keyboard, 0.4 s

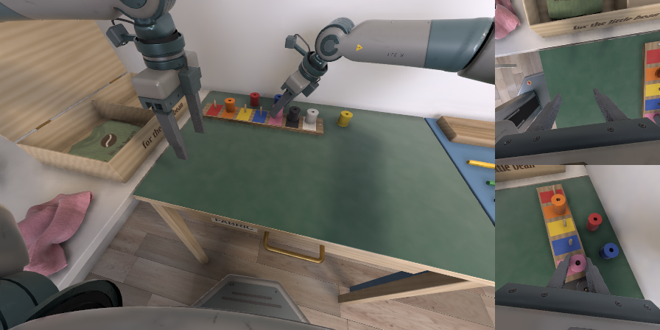R 103 354 554, -37 88 29, 63 0 78, 37. L -130 279 314, 0 100 0, 24 0 97, 80. Base. Camera 1192, 0 76 65, 100 0 0

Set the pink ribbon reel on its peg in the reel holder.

R> r3 z13
